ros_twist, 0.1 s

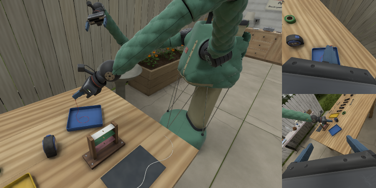R 851 48 359, 3 91 -41, 95 -15 -28, 110. L 903 513 149, 77 -10 -63, -13 -99 0, 0. Camera 715 1076 534, -15 -82 -55, -99 14 7

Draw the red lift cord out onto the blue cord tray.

right_twist: {linear: {x: 0.000, y: -0.001, z: 0.000}, angular: {x: 0.00, y: 0.00, z: 0.00}}
right_gripper: {position: 0.110}
left_twist: {linear: {x: -0.004, y: -0.012, z: -0.150}, angular: {x: 0.04, y: 0.20, z: 0.00}}
left_gripper: {position: 0.000}
